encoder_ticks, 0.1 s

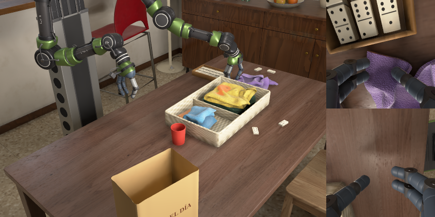R joints -18 -14 126 -16 -75 -156, 415 -146 153, 0 0 -100, -99 13 0, 33, tips 0 -25 146, 12 25 146, -12 24 146. L joints 19 33 44 -34 -53 -120, 642 467 27, -1 -2 -100, 43 90 -2, 33, tips 0 25 146, 12 -25 146, -12 -25 147. Torso joints 665. Base. Camera 1334 -1145 864, -51 69 -51, 82 57 -4
1847,1884,3484,1862,1194,273,33,0,-25,146,12,25,146,-12,24,146,2268,2427,2549,1666,1447,680,33,0,25,146,12,-25,146,-12,-25,147,665,0,0,2048

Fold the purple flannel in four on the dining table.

1847,1884,3484,1861,1194,273,33,0,-25,145,12,24,147,-12,25,147,2268,2440,2506,1652,1473,702,33,0,25,146,12,-24,146,-12,-25,147,665,0,0,2048
